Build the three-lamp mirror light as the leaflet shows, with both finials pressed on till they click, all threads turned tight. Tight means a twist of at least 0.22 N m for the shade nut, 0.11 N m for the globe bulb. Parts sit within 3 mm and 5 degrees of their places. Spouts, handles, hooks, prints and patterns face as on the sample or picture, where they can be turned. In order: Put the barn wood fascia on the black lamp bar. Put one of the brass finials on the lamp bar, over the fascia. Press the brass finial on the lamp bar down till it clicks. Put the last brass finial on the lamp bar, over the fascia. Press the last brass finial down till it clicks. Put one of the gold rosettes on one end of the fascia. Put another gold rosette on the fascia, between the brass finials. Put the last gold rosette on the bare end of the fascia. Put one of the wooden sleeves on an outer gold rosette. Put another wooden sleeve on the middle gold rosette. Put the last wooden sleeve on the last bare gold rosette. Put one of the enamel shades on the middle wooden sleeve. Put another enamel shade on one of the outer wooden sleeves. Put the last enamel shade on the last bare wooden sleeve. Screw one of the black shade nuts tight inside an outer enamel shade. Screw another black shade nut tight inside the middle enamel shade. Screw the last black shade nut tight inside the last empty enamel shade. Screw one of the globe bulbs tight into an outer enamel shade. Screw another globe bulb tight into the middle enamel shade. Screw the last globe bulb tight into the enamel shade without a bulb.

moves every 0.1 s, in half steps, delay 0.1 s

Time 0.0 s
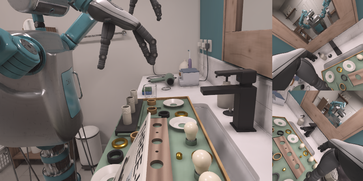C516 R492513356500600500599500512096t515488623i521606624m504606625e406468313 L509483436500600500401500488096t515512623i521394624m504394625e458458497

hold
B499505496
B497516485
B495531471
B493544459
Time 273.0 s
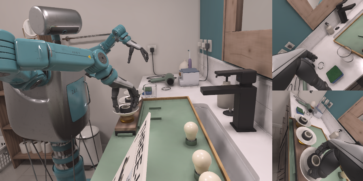C516 R483565418499600500579501561056t515511624i524582625m507582625e423501346 L500536544500600500401500513096t515512623i521394624m504394625e437515603

R502500499501420497500e517554494
R502500499499414498500e533550503 Le500498500
R500500500500406500500
R498502501500398500500
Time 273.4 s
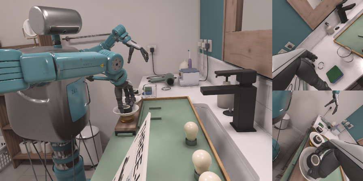C516 R483565418500600500531500595056t515511624i524582625m507582625e426511344 L500536544500600500401500513096t515512623i521394624m504394625e437515603

R499500503500394500500
R501500502500392500500e578504551
R500500500500392500500
R500500500500392500500e576500566
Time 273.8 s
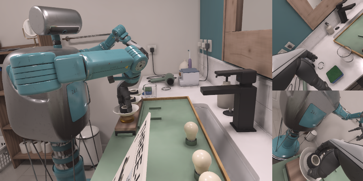C516 R483565418500600500455500589056t515511624i524582625m507582625e440514352 L500536544500600500401500513096t515512623i521394624m504394625e437515603

R500500500499392498500e568492568
R500502500499392498500e559484569
R500502500497392499500
R500500500497392499500e539472563
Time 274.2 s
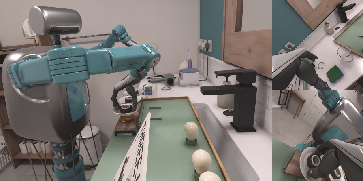C516 R483565418499600501405499531056t515511624i524582625m507582625e455513366 L500536544500600500401500513096t515512623i521394624m504394625e437515603

R500500500499392498500e527440563
R500498500499392498500e515434554
R500498500499396498500e509442546
R500500500500410500500
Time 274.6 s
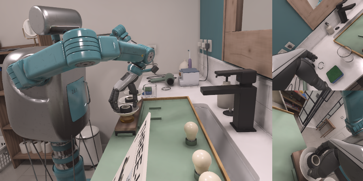C516 R483565418500600500411500454056t515511624i524582625m507582625e461504379 L500536544500600500401500513096t515512623i521394624m504394625e437514603

R500502500500428500500e500484512
R500500500500458500500
R500498500500484500500
hold
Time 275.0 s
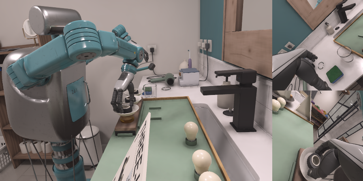C516 R483565418500600500439500420056t515511624i524582625m507582625e461499383 L500536544500600500401500513096t515512623i521394624m504394625e437514603

hold
R500502500500506500500t500503500i500498500m500498500
R500502500500512500500t500506500i500495500m500495500
R500500500500518500500m500495500
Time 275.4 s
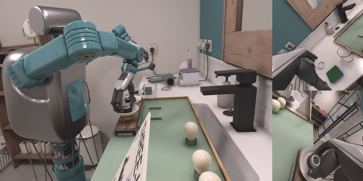C516 R483565418500600500438500422054t515512624i524581625m507581625e461499383 L500536544500600500401500513096t515512623i521394624m504394625e437514603

R500500500500526500500t500505500i500495500m500495500
R500500500500548500500t500504500i500495500m500495500e501502494
R500500500500572500500t501499500i500499500m500499500
R500500500500590500500t501508499i499497500m500496499e491504477
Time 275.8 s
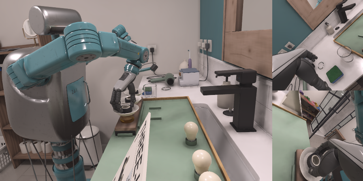C516 R483565418500600500419500442045t514516625i524576626m507576626e461500382 L500536544500600500401500513096t515512623i521394624m504394625e437514603

R502500499500602500500t502517497i499493499m499492498
R502500499500606500500t502523495i499489498m499490497e477506455
R500500500500606500500m500489497
R500498500500606500500t502522495i499487497m500487496e459502438
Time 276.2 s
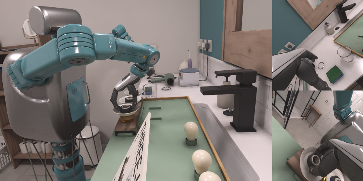C516 R483565418500600500401500513043t515519624i524576626m506576625e458502375 L500536544500600500401500513096t515512623i521394624m504394625e436515603

R500498500500608500500
R500498500500608500500
R500498500500606500500i498488498
R500498500500606500500e427508435
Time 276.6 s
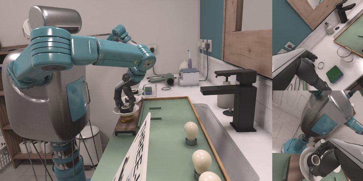C516 R483565418500600500439500580042t515518624i525575625m506575625e448503362 L500536544500600500401500513096t515512623i521394624m504394625e436514603

R500498500500608500500
R502498499499608498500
R502498499499604498500
R500498500502590499500
